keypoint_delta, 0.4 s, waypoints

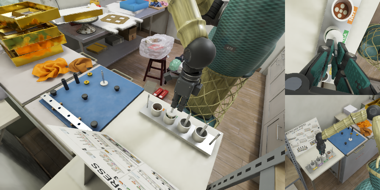R 176 421 361, 0 100 1, 58 -1 82, 9. Camera 567, 5 72 69, 100 -7 0

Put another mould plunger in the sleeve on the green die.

R500508498504499508494500494
